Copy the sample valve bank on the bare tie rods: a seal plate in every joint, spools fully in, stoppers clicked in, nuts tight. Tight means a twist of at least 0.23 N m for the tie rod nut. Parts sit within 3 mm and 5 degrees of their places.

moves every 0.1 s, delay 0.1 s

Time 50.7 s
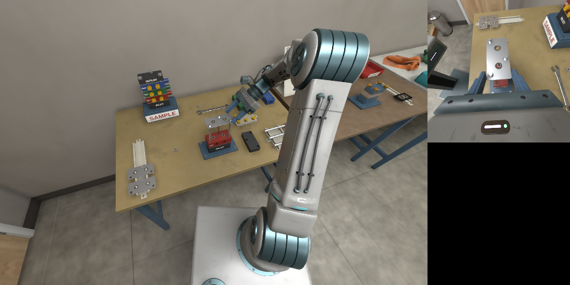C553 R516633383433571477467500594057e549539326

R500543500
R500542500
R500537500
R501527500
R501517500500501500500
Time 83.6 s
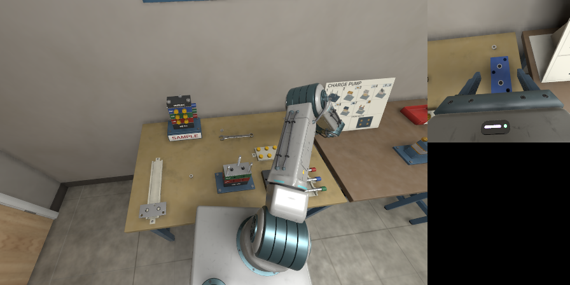C553 R627681416490571570599501513082e569583351

hold
hold
R500509500
R501519500
R502528500e503522505
R502530500501500499500
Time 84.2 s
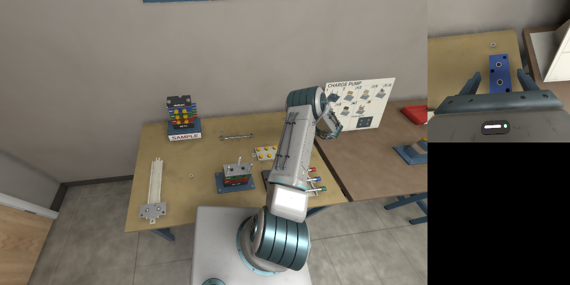C553 R627686417490571570599500513082e570585352

R501527500
R501521499
R501515499
R500512500
hold
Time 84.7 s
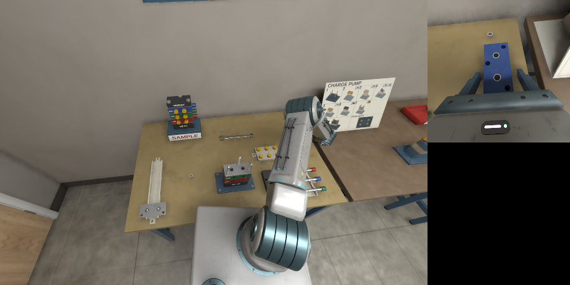C553 R628697416491570571599499513082e572595353

R500502500
hold
R499500500500500500460
R499500500500500500460
R500500500500500500460
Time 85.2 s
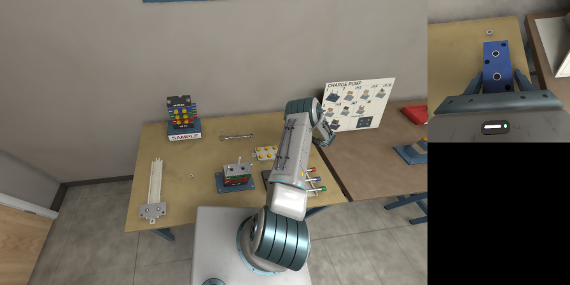C553 R627699416491570571599500513058e573596353

R501499500500500500490
R501499500500500500490
R501499500500500500490
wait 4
R501486500
R498473499500498500500
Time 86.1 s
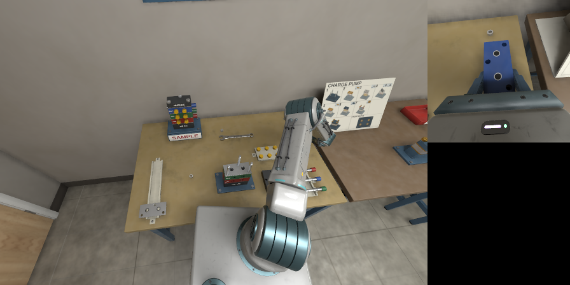C553 R628699416491570570599500514058e573596353

R487462496501489500500e494476497
R474460489502478501500e497480497
R467469485502470501500
R466475484503467500500
R464480482503465500500
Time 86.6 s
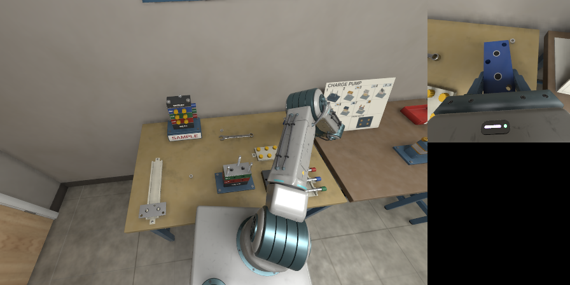C553 R617685411468572562589501545058e570588352

R464478481502465501500
R465478481502465501500e497500502
R466478480502465501500e494500503
R465479480501465501500
R466477480501466502500
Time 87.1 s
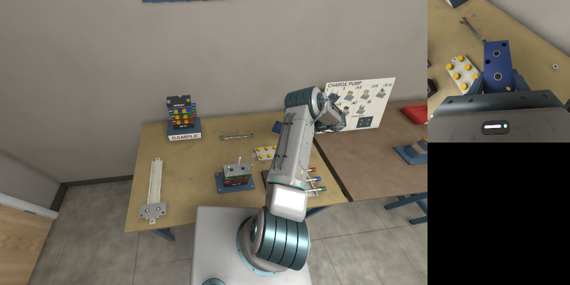C553 R599677401438572531546500589058e569587352

R467477480501466502500
R468478480501465502500
R468478479501465502500
R469477479501465502500e477494505
R470477479500465502500
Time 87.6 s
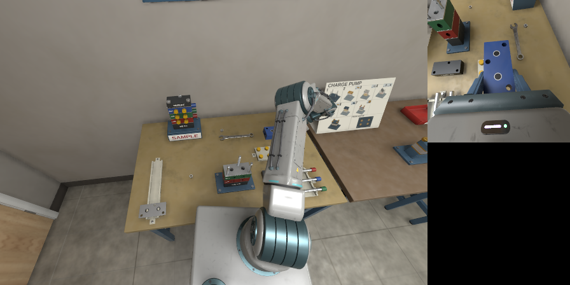C553 R585669392431572494491501600058e561583353

R471478480499465502500
R471478480499465502500
R472477480500465502500
R473478480499465502500e461486497
R474478481499465502500
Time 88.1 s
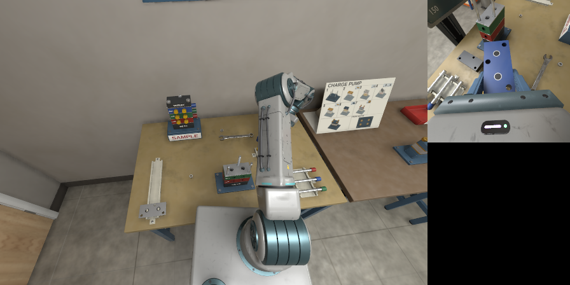C553 R569659381451572451430500571058e544577354

R474478481498465501500
R474478482498465501500
R474478483498465501500
R474479484498465501500e457479480
R474479484498465501500
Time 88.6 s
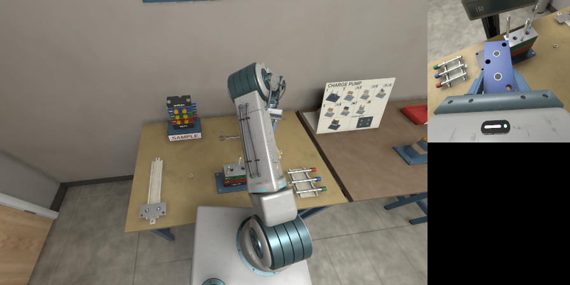C553 R556651372489572431401500516058e523567348

R474480484498466500500
R474480485498466500500
R474480486498465500500
R473481487498465499500e468477462
R473482487499465499500e471477459
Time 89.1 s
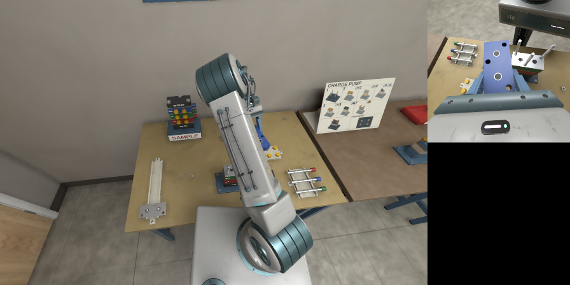C553 R544644365527572436408500461058e503554333

R472484487498465499500
R471484488498465499500
R470487488499465499500
R469490488499465499500
R469494488499466498500
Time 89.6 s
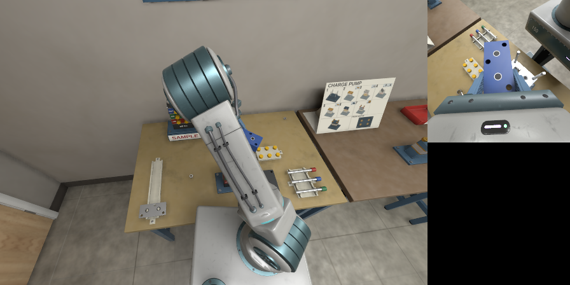C553 R529638359562572468454500411058e493541311

R469498490499467498500
R473504492499471498500e491493472
R479507493500475498500
R486507496500482498500
R491505497500488499500
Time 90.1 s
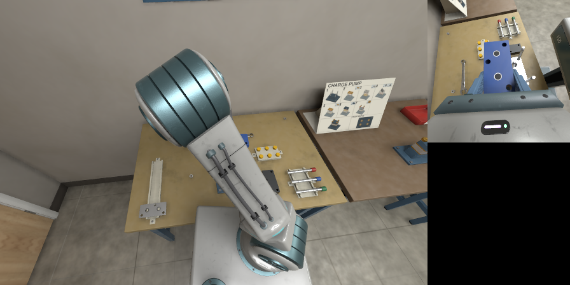C553 R516640355570572501502500400058e490535294

R496501499500494499500
R498498499
R499496499500500498500
hold
R500496499500500497500
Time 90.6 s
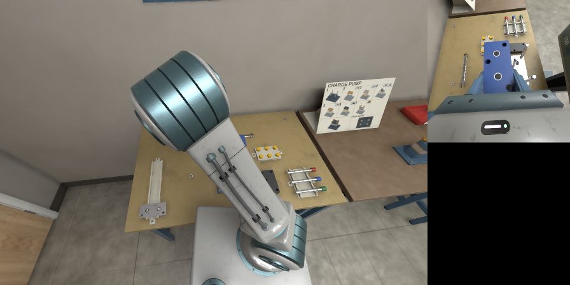C553 R514642355569572509513500401058e489535292

hold
hold
R500496500501500498500
hold
R500496498
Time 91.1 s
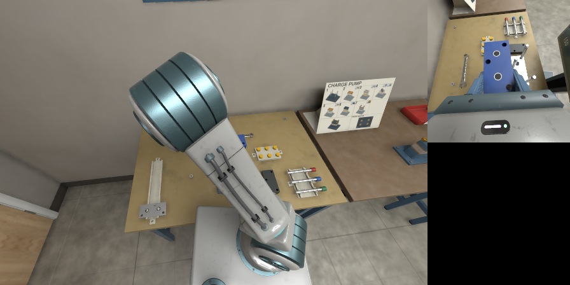C553 R514642355570571509513500401058e489535292

R505496487
R512497475500500497500
R519497464
R520498461500500496500
R515500470
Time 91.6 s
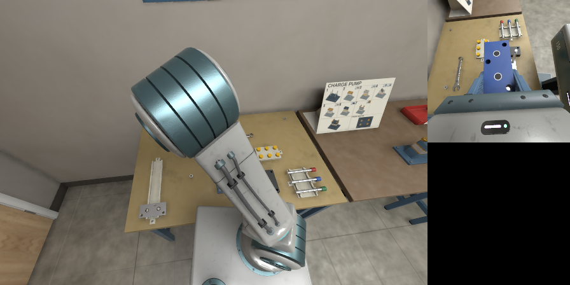C553 R519643344571570509513500401058e492532288

R508504484
R502506495
R500506498e490506501
R499502499e492505500
Re496502499
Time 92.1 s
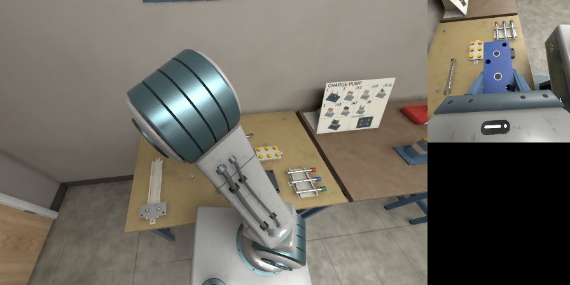C553 R523647338572569509513499401058e492531286

hold
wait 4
R501496499
hold
hold
R500505499
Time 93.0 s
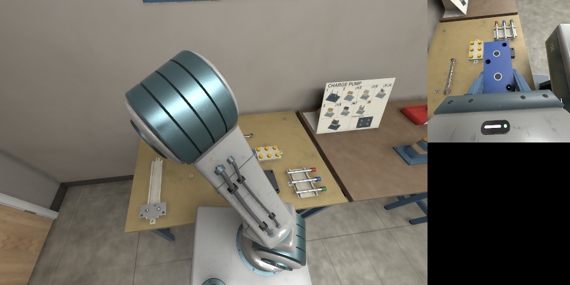C553 R523647338571569509513500401058e491532286

R500515500
R500524500
R500526500
R500524499
R500520499e480519507
